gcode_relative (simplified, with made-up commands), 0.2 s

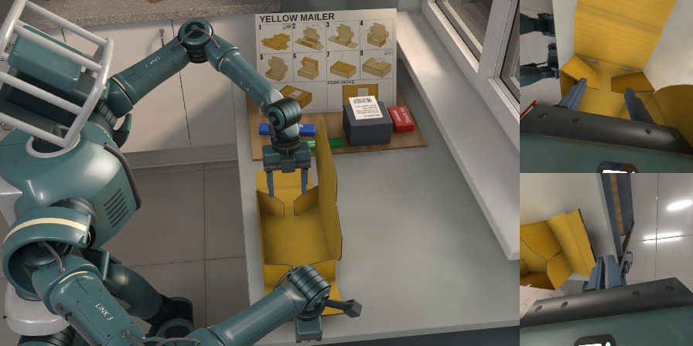R 479 -240 61, 1 32 -95, 0 -95 -32, 7. L 490 140 82, 0 -14 -99, 100 0 0, 69. Base. Camera 385 -947 1056, 3 77 -64, 100 -8 -5

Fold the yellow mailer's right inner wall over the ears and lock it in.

T1 G91 G1 X0.3 Y10.6 Z20.5 A1.2 B0.3 C-0.1 S20.5
T2 G91 G1 X0.0 Y0.0 Z0.0 A0.0 B0.0 C0.0 S67.2
